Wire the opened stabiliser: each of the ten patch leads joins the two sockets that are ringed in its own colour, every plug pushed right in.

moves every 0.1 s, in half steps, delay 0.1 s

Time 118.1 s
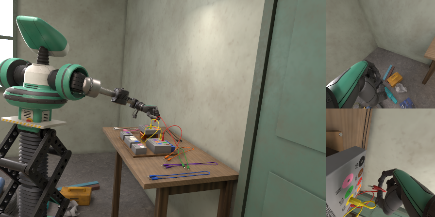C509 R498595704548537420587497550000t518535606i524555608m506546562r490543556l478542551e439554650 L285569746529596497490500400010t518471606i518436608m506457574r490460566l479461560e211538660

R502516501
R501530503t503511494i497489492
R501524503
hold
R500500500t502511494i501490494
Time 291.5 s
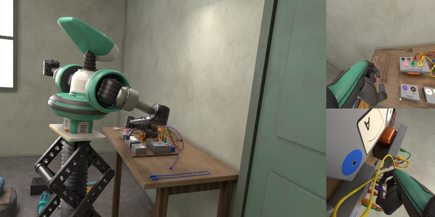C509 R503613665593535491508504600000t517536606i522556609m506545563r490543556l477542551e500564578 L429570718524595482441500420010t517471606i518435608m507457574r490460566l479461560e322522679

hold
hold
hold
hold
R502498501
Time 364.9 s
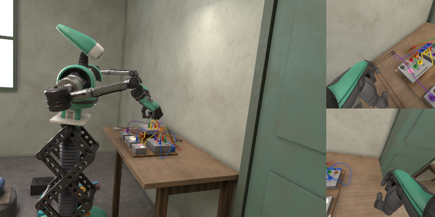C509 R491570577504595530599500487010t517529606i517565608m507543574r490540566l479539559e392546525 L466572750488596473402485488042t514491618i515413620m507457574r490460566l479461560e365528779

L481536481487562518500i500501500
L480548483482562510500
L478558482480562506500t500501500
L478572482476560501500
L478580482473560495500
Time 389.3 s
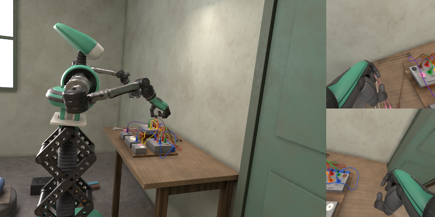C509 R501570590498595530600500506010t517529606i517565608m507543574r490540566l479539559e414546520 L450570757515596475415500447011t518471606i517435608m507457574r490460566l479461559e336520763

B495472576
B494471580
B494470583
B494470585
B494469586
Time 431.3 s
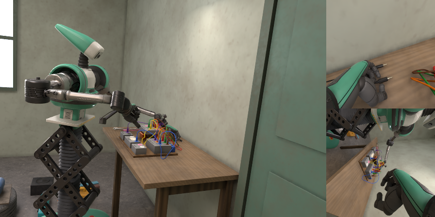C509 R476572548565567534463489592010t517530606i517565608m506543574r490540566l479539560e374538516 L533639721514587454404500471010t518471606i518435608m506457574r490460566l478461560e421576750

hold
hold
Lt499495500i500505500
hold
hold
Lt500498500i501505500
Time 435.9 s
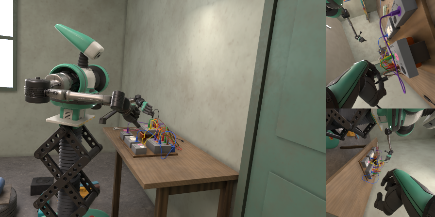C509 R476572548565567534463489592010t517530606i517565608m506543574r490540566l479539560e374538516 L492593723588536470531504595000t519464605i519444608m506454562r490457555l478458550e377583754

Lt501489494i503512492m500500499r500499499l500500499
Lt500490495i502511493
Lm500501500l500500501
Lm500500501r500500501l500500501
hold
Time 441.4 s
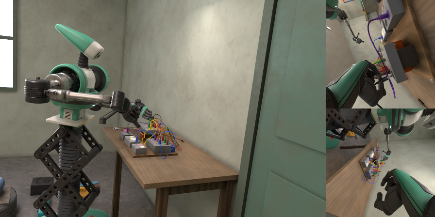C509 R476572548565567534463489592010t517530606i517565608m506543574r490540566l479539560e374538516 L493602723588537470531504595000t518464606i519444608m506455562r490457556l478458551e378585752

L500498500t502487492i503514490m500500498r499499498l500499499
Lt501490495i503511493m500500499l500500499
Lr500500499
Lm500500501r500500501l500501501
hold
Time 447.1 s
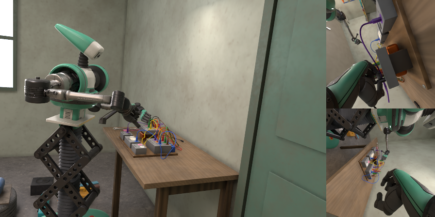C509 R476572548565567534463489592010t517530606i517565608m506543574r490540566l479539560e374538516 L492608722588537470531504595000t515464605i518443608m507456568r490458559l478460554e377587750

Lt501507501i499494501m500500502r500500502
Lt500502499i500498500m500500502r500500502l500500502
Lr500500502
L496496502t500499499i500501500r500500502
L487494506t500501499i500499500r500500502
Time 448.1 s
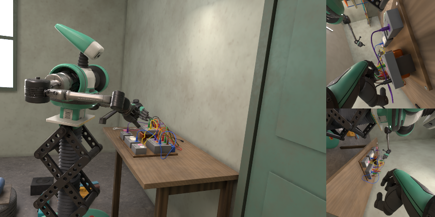C509 R476572548565567534463489592010t517530606i517565608m506543574r490540566l479539560e374538516 L484603725583543465536506593027t516482609i516423609m506457574r490460566l478461560e374582753

L470470528526502549500t500508509i500496507e515424555
L467474526529490551500i501499502e505428544
L465478525528478549500i500498501e500442531
L465486525523468545500t500501501e491460518
L467494526517460544500t500501500e488472511
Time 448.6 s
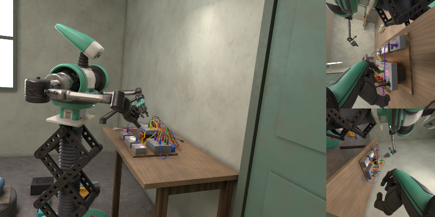C509 R476572548565567534463489592010t517530606i517565608m506543574r490540566l479539560e374538516 L475597733557579479532502595046t515495622i515411623m506457574r490460566l478461560e376566765

L467502529511456542500t500501500e485480505
L466510531505454541500e485486502
L466518531496454540500
L465526532490452539500
L469534535484454540500
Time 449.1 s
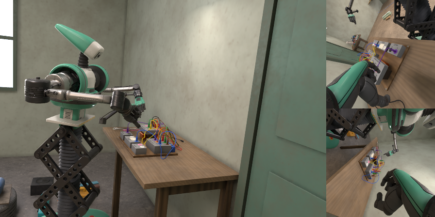C509 R476572548565567534463489592010t517530606i517565608m506543574r490540566l479539560e374538516 L465599741526596502494500600047t515495623i515411624m506457574r490460566l478461560e372561766

L468542536478458538500
L468548536472462537500
L467554538467466538500
L468560539464472539500e514498504
L469564537462480538500
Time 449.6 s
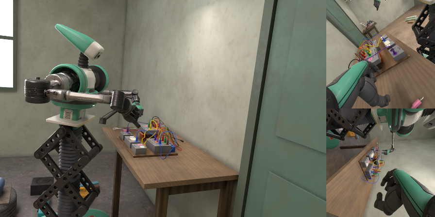C509 R476572548565567534463489592010t517530606i517565608m506543574r490540566l479539560e374538516 L455611750494599484456512589047t515496623i515411624m506457574r490460566l478461560e369563765

L475564532466488531500
L482560524473494523500
L488548516483498515500
L493532507493500507500
L496516502
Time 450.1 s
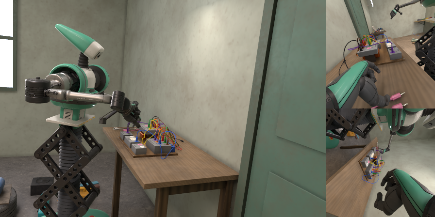C509 R476572548565567534463489592010t517530606i517565608m506543574r490540566l479539560e374538516 L448626756473586457443522579047t515496623i515411624m506457574r490460566l478461560e378564766

hold
L500500500500500500500
hold
hold
hold
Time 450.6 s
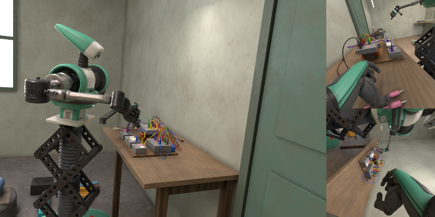C509 R476572548565567534463489592010t517530606i517565608m506543574r490540566l479539560e374538516 L447628756472585456443522579047t515496623i515411624m506457574r490460566l478461560e380565766

L500512496
L501524491
L500526493
L499520497e507502500
L500514500
L501506498t497500500
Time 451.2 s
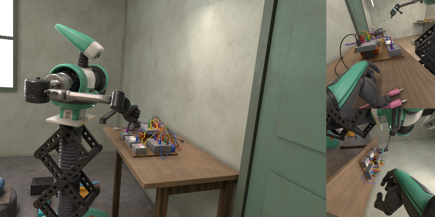C509 R476572548565567534463489592010t517530606i517565608m506543574r490540566l479539560e374538516 L447632755472585456443522579047t515496623i515411624m506457574r490460566l478461560e381566765

L506506490
L513506480
L517506473t494499500
L518504471t494498500
L518504471
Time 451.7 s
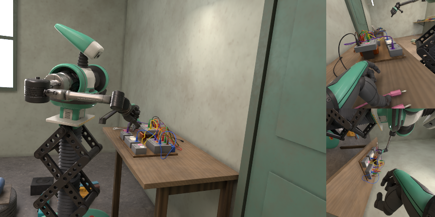C509 R476572548565567534463489592010t517530606i517565608m506543574r490540566l479539560e374538516 L450633752472586457443521579048t517497623i515411624m506457574r490460566l478461560e382566765

L517504473
L512504481t494498500
L503504492498498499500t497498498i500503496
L490504501504494505500t499494492i500508487
L478506505511488509500t500488484i501511485
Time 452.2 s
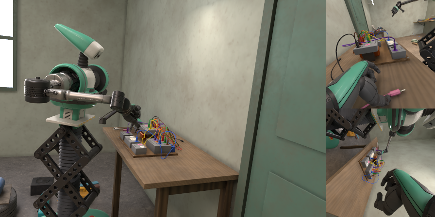C509 R476572548565567534463489592010t517530606i517565608m506543574r490540566l479539560e374538516 L453633747472586457442521579046t515496623i515412623m506457574r490460566l478461560e383567765

L473506509514486511500t502489486i502510489
L472506511514484511500t502489491i502510495
L472506511516484512500t501491497i501509499e466478505
L473504509514486511500t501489499i500505500
L485502505509492508500i501505500
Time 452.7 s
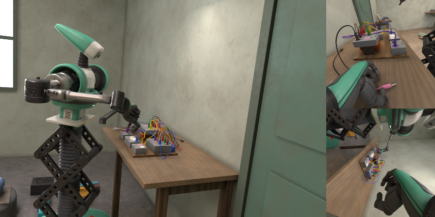C509 R476572548565567534463489592010t517530606i517565608m506543574r490540566l479539560e374538516 L446635750468587463432505573021t517479607i517429607m506457574r490460566l478461560e374563766

Lt500499500i500502499
Lt500496498i502511496m500500498r500499498l501500498
Lt500502500i500502500m500499500r500499500l501500500
Lt501499500i500499501r500500501
Lt501493498i501505499m500500499r500500499l500500499
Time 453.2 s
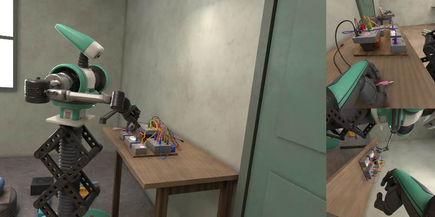C509 R476572548565567534463489592010t517530606i517565608m506543574r490540566l479539560e374538516 L445635750466588466429500570009t517471605i518439606m507457573r490459565l479461559e372562766

Lt500499500i499499501m500500501r500500501l500500501
Li499498501l500500501
L499500502500502500500m500500501r500500501l500500501
L499504502500508500500t500501501
L498508499500516500500
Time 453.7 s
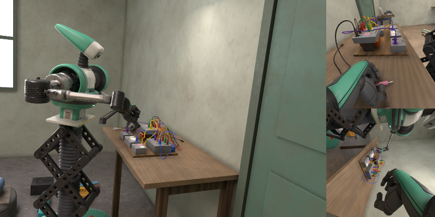C509 R476572548565567534463489592010t517530606i517565608m506543574r490540566l479539560e374538516 L444635750466588466429500571010t517471606i518435608m507456575r490460566l479461560e372562766

L501510498500520500500
L500510500500520500500
L500514500500514500500
L500516500
L500514500
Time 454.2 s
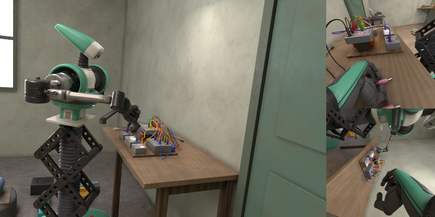C509 R476572548565567534463489592010t517530606i517565608m506543574r490540566l479539560e374538516 L444638751461587471440500580010t517471607i517435608m507456574r490460566l478461560e379561767

L500508500
hold
hold
Lt499497500i500502500
Lt499495500i500505500
hold
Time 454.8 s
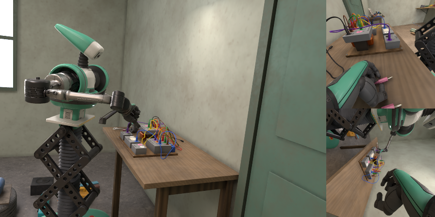C509 R476572548565567534463489592010t517530606i517565608m506543574r490540566l479539560e374538516 L444639751461588471441500581010t518470606i518435607m507456574r490460566l478461560e379562767

Li501505500
Li501504500
Li500504500
Lt500501500i499500500
Lt500493496i501508496m500500498r500500498l501500498
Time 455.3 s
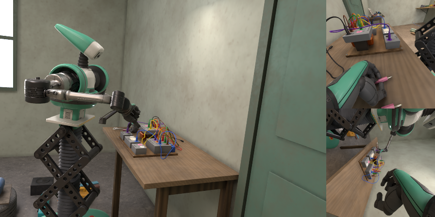C509 R476572548565567534463489592010t517530606i517565608m506543574r490540566l479539560e374538516 L444639751461588471441500581002t518466606i519442608m507456574r490460566l478461560e379562767

Lt502484491i504515490m500500497r500500497l501500497
Lt503477486i505520485m500500497r500500497
Lt503479487m500500497r500500497l501500497
Lt503478486i505521486m500500497r500500497
Lt503478486m500500497r500500497l501500498
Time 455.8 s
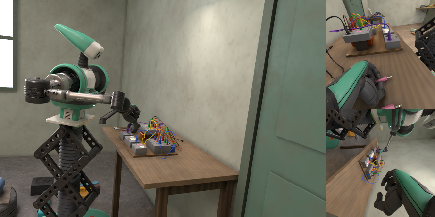C509 R476572548565567534463489592010t517530606i517565608m506543574r490540566l479539560e374538516 L444639750461588471441500581000t518464605i519443606m507456571r490460563l479461557e379562767

Lm500500497r500500497l500500498
Li505521485m500500497l500500498
Lm500500497r500499497l500500498
L498490499501500498500
L502472497500502496500m500500497l500499498
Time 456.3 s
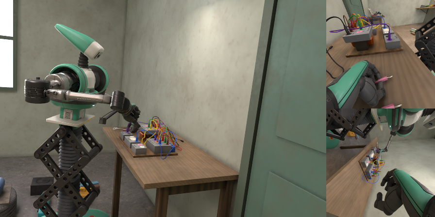C509 R476572548565567534463489592010t517530606i517565608m506543574r490540566l479539560e374538516 L444639751461588471441500581000t518464605i519444607m507456566r490460559l479461553e379562767

L510444488502506485500t503480486i505520485m500499498r499499498
L518422478503510473500t502483490i504517489m500499498e462488497
L525406468504516460500t502488493i503513492m500499498r500499498l500499499e453496492
L532400461506520449500m500499498r500499499e455508486
L535400456508522443500t502486492i503515491m500499499r500498499l500499499e460518482
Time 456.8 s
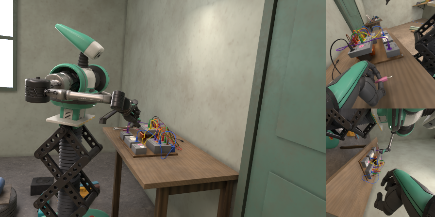C509 R476572548565567534463489592010t517530606i517565608m506543574r490540566l479539560e374538516 L449624747476594476447508585000t518464605i519444607m507455563r490458556l478460551e371560766

L539404454507524440500t502483490i504517489l500499500e469520482
L539414454508524439500t502481488i504519487m500500501e478526482
L541424455508524439500t503479486i505520485e486530481
L541434455507524440500t503478485i505521484e493532481
L541446455505524439500e497532482
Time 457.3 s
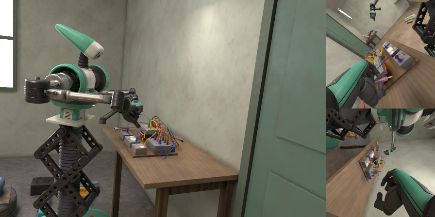C509 R476572548565567534463489592010t517530606i517565608m506543574r490540566l479539560e374538516 L460601735524596484475522594000t518464605i519444607m507455562r490457555l478458551e364566761

L539460456506524438500
L539472456508524439500
L541482457507522440500
L541492457507522440500
L540502459507522440500e514542471
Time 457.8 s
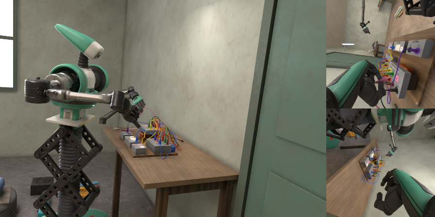C509 R476572548565567534463489592010t517530606i517565608m506543574r490540566l479539560e374538516 L473590724567572481508519598000t518464605i519444607m507455562r490457555l478458551e365575756

L540510464506522445500t503481488i504519487e515540472
L532522473506518457500t502485491i503515490e516534475
L523528479503512469500t501489494i502512493m500500499l500499499
L512528489502506482500t501491495i502510494
L503522495
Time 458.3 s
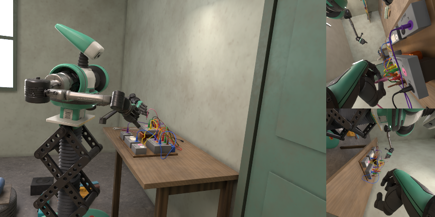C509 R476572548565567534463489592010t517530606i517565608m506543574r490540566l479539560e374538516 L483592715587539471530505595000t518464606i520444608m507455562r490457555l478458550e368585749

L500514500501502498500t502490494m500500501l501501501
hold
hold
hold
hold
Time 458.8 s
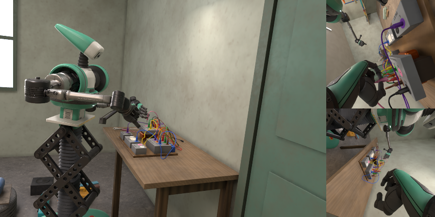C509 R476572548565567534463489592010t517530606i517565608m506543574r490540566l479539560e374538516 L483596714588536469532504595000t517464606i521444607m507455563r490457555l478458551e369587747

hold
hold
Lt503490495i499510494
hold
hold
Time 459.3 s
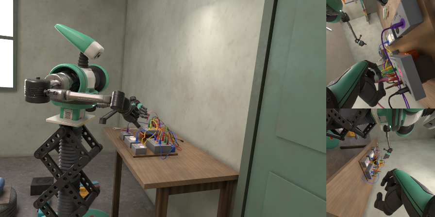C509 R476572548565567534463489592010t517530606i517565608m506543574r490540566l479539560e374538516 L483596714588537469531504595000t517464606i520444607m507455563r490457555l478458551e369587747

hold
hold
hold
L504506498504500509500
L506514494505500518500
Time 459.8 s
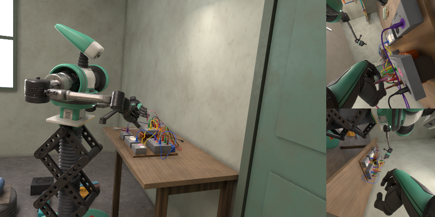C509 R476572548565567534463489592010t517530606i517565608m506543574r490540566l479539560e374538516 L483596714588537469531504595000t519464606i519444607m507455563r490457555l478458551e369587748

L509518494508498521500
L508520495508498521500
L506518499506500513500
L501518498
hold
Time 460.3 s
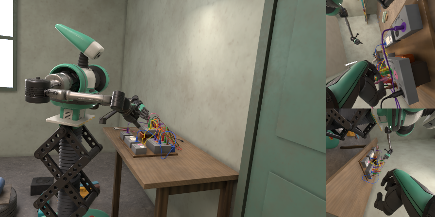C509 R476572548565567534463489592010t517530606i517565608m506543574r490540566l479539560e374538516 L485601713581552472530503595000t519464606i519444607m507455563r490457555l478458551e373583753

hold
L500500500
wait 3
L500502500
L500506500
L500508500
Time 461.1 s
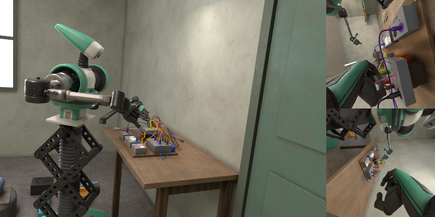C509 R476572548565567534463489592010t517530606i517565608m506543574r490540566l479539560e374538516 L485602713581552472531503595000t519464606i519444607m507455563r490457555l478458551e373583753

L500506500
hold
hold
hold
L497500498507500493500
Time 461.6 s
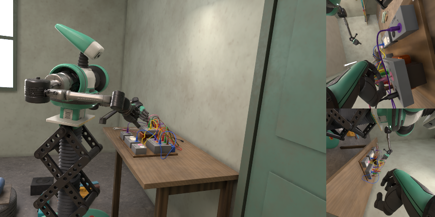C509 R476572548565567534463489592010t517530606i517565608m506543574r490540566l479539560e374538516 L485604713581552472531503595000t519464606i519444607m507455563r490457555l478458551e373583752

L494500494515502484500e482496498
L491502492518502478500e477496495
L491502492517502480500
L493502496510502488500
L498502499
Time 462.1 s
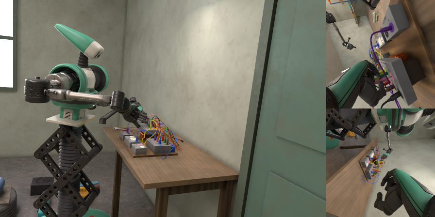C509 R476572548565567534463489592010t517530606i517565608m506543574r490540566l479539560e374538516 L484604712587543477531487594000t519465606i519444607m507455563r490457555l478458551e369583751

L500502504491500499500
L500502507479500499500t501489494i502511493
L500502512474500500500t502486492i503513491
L501504513474500500500t502484491i502516489
L501504510484500499500t502482489i501519486
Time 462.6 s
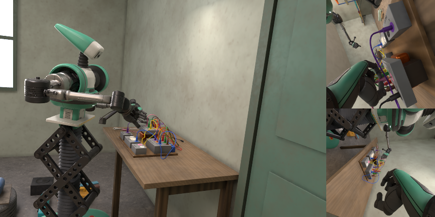C509 R476572548565567534463489592010t517530606i517565608m506543574r490540566l479539560e374538516 L483604713588538471531499595000t518464605i520443608m507455563r490457555l478458551e368586748

Lt504480488i504520485
Lt504478485i505521483
hold
Lt503481489i504518487m500500499l500499499
L501506503t503485492i503515490m500499497r500499498
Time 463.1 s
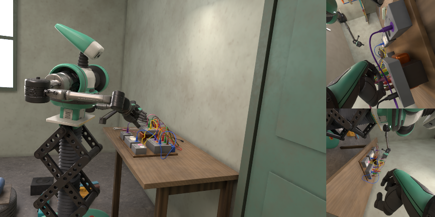C509 R476572548565567534463489592010t517530606i517565608m506543574r490540566l479539560e374538516 L483604714588537470531503595000t518464605i519444607m507455563r490457555l478458551e368588746

L501512503t502490495i502511493m500499498
L501518503r499500500
L501520506t502487493i501515490m500501501r500500501
L500522507t502485492i498518486m500501502l501501501
L500524507t503483491i499520484r500500501
